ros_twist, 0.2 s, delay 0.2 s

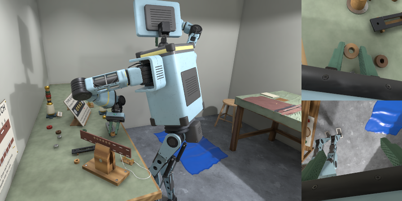R 326 -426 543, 0 0 -100, 0 -100 0, 110. L 200 334 60, -32 62 -71, 89 45 0, 29. Base. Camera -532 1085 625, 50 -80 -33, -84 -54 2

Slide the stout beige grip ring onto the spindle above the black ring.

right_twist: {linear: {x: 0.000, y: 0.000, z: 0.000}, angular: {x: 0.00, y: 0.00, z: 0.00}}
right_gripper: {position: 0.110}
left_twist: {linear: {x: 0.127, y: -0.049, z: 0.052}, angular: {x: -0.03, y: 0.00, z: -0.72}}
left_gripper: {position: 0.017}
cmd_vel: {linear: {x: 0.000, y: 0.000}, angular: {z: 0.00}}
